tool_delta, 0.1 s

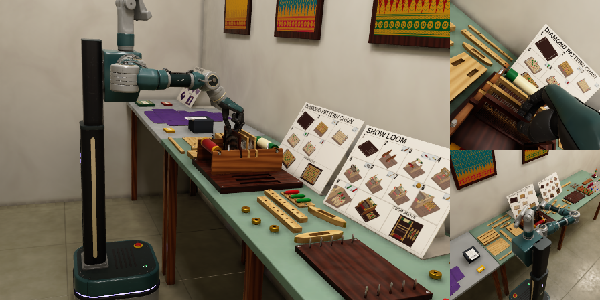R 48 378 1794, 4 100 0, 94 -4 33, 4, tips 14 39 125, 23 57 126, 6 57 126, -10 43 56, -22 42 51. Base. Camera 1348, 1 25 97, 100 -5 0

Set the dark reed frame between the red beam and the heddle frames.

R500500506500500500496t500511496i499494498m500494497r500499500l500500500 B500500500
